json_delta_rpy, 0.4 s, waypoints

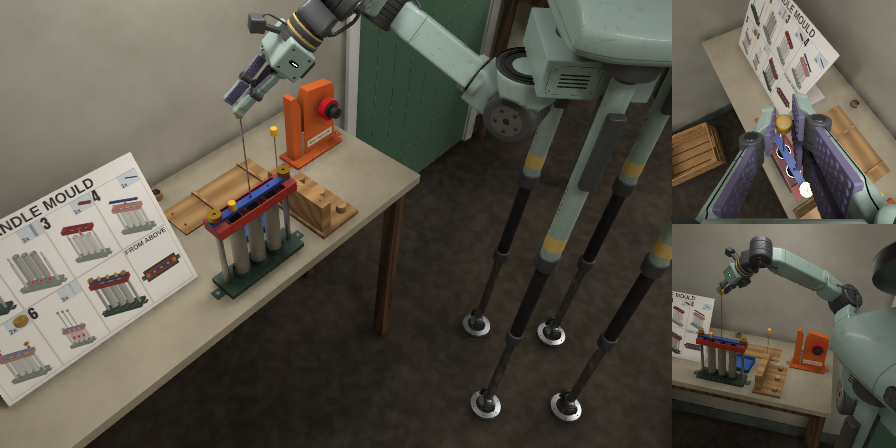R 749 229 427, 66 25 -71, 36 -93 1, 15. Base. Camera 525 1042 1003, 5 -69 -73, -100 -8 1

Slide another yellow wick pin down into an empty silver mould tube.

{"arm": {"position": {"x": -0.1, "y": -1.3, "z": -7.7}, "grip": 0.00}}
